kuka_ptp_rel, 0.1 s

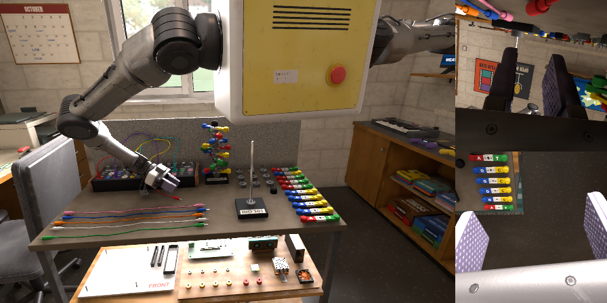R joints 124 84 -112 125 99 -98 40, 366 -420 471, 0 0 -100, 0 -100 0, 94. L joints 46 52 -96 75 141 -65 51, 355 276 62, -39 -77 -50, 89 -45 0, 27. Torso joints 509. Camera -514 268 528, 91 -23 -36, -25 -97 -1

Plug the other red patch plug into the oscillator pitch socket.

R: PTP_REL {A1 0.03, A2 0.02, A3 0.02, A4 -0.03, A5 0.01, A6 -0.06, A7 -0.04}
L: PTP_REL {A1 -1.27, A2 -1.49, A3 0.37, A4 -2.81, A5 0.23, A6 -0.49, A7 -1.54}
